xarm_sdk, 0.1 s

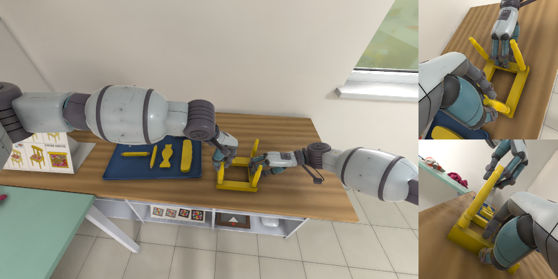R 631 -152 35, 0 57 -82, -2 82 57, 18, tips 21 39 153, 30 77 154, 5 77 154. L 569 7 157, -14 11 -98, -76 63 18, 14, tips 22 -41 153, 34 -76 155, 9 -75 155. Base. Head 6 46. Camera 184 10 685, 69 7 -72, 10 -99 0
right.set_servo_cartesian([631.0, -151.7, 35.3, 145.5, 0.4, -179.1])
right.set_gripper_position(130)
right.move_thumb(21.4, 38.5, 153.0)
right.move_index(30.0, 77.2, 154.3)
right.move_middle(5.4, 77.1, 154.1)
left.set_servo_cartesian([568.6, 6.7, 157.3, 169.6, -0.2, -129.6])
left.set_gripper_position(102)
left.move_thumb(21.7, -40.7, 153.2)
left.move_index(33.8, -75.8, 154.6)
left.move_middle(9.1, -74.9, 154.5)
base.move(0.0, 0.0, 0.0)
head.move(6.0, 46.0)

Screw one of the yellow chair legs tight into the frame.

right.set_servo_cartesian([631.2, -153.9, 28.4, 146.2, -0.1, -179.4])
right.set_gripper_position(26)
right.move_thumb(21.1, 38.6, 153.4)
right.move_index(30.0, 77.3, 154.3)
right.move_middle(6.3, 69.3, 152.3)
left.set_servo_cartesian([567.2, 3.3, 156.7, 170.1, 0.3, -105.8])
left.set_gripper_position(58)
left.move_thumb(21.7, -44.7, 153.2)
left.move_index(33.8, -76.7, 154.7)
left.move_middle(9.1, -69.7, 154.5)
base.move(0.0, -0.1, 0.0)
